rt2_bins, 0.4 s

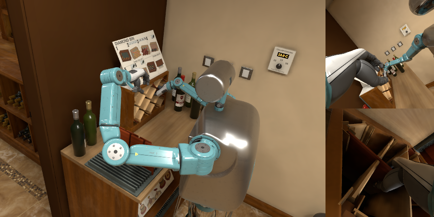R 603 -582 210, 97 -25 -1, 17 68 -71, 4, tips 15 37 124, 22 56 125, 4 56 125. L 394 14 535, -16 -52 -84, 3 85 -53, 30, tips 15 -24 125, 22 -69 126, 4 -69 125. Base. Camera -20 944 1053, 27 -81 -52, -92 -37 10

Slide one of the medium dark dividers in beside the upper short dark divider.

0 128 128 128 128 128 128 234 127 112 133 129 138 132 128 137 131 128 128 128 128 128 128 174 128 128 128 128 128 128 128 128 128 128 128 128
